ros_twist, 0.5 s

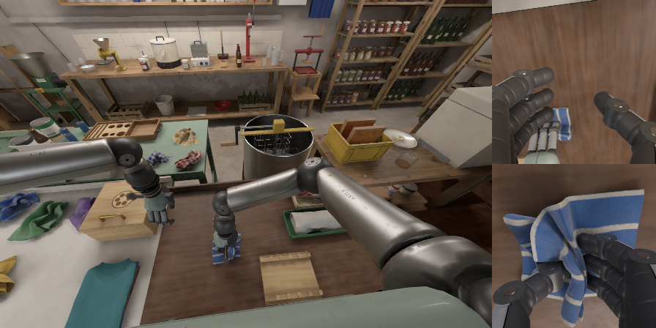R 377 49 17, 0 5 -100, -4 100 5, 5, tips 0 -8 142, 23 11 145, 0 15 146, -23 12 146. L 466 258 186, -1 -1 -100, 98 -18 0, 40, tips 0 30 145, 23 -28 147, 0 -28 147, -23 -28 147. Base. Camera 135 -7 778, 68 -8 -73, -11 -99 0

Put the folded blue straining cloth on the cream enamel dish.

right_twist: {linear: {x: 0.000, y: 0.001, z: 0.034}, angular: {x: -0.03, y: -0.01, z: 0.00}}
right_gripper: {position: 0.000}
right_thumb: {thumb_x: 0.000, thumb_y: 0.000, thumb_z: 0.000}
right_index: {index_x: 0.000, index_y: 0.000, index_z: 0.000}
right_middle: {middle_x: 0.000, middle_y: 0.000, middle_z: 0.000}
right_ring: {ring_x: 0.000, ring_y: 0.000, ring_z: 0.000}
left_twist: {linear: {x: 0.000, y: 0.000, z: 0.000}, angular: {x: 0.00, y: 0.00, z: 0.00}}
left_gripper: {position: 0.040}
left_thumb: {thumb_x: 0.000, thumb_y: 0.000, thumb_z: 0.000}
left_index: {index_x: 0.000, index_y: 0.000, index_z: 0.000}
left_middle: {middle_x: 0.000, middle_y: 0.000, middle_z: 0.000}
left_ring: {ring_x: 0.000, ring_y: 0.000, ring_z: 0.000}
cmd_vel: {linear: {x: 0.000, y: 0.000}, angular: {z: 0.000}}
